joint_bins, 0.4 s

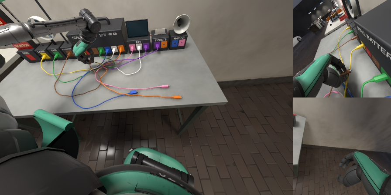R joints 149 84 -84 113 -90 109 -139, 394 -385 360, 1 1 -100, 96 -27 0, 24, tips 15 27 124, 24 66 125, 6 66 125, -10 40 66, -21 39 59. L joints 123 68 -121 88 68 -105 140, 488 532 53, 7 10 -99, 54 -84 -4, 7, tips 14 -35 124, 24 -58 125, 6 -56 125, -10 -43 56, -22 -42 50. Torso joints 177. Base. Head 21 46. Camera 163 29 386, 48 25 -84, 35 -93 -8

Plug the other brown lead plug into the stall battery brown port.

128 128 128 128 128 128 128 63 128 128 128 128 128 128 128 128 128 128 128 128 128 128 128 117 108 132 91 127 145 104 0 129 127 128 128 128 128 128 129 128 128 128 128 128 128 128 128 128 128 128 128 128
